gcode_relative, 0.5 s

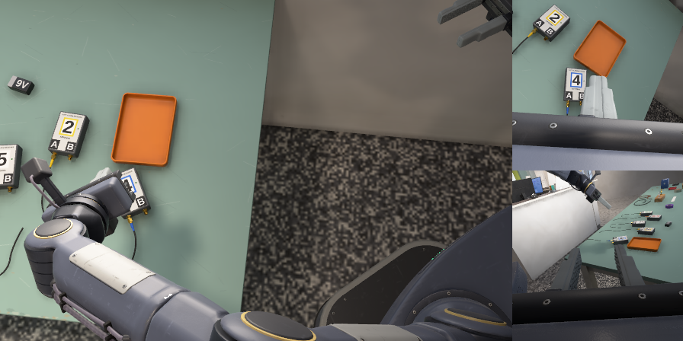R 435 -111 290, 12 99 -7, 99 -13 -10, 40. L 552 451 210, 60 -34 -73, -22 -94 27, 0. Camera 198 406 975, 29 -19 -94, -55 -83 0

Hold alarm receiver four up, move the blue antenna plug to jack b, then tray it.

T2 G91 G1 X-7.0 Y7.1 Z-6.6 A2.7 B1.1 C-4.1 S43.3
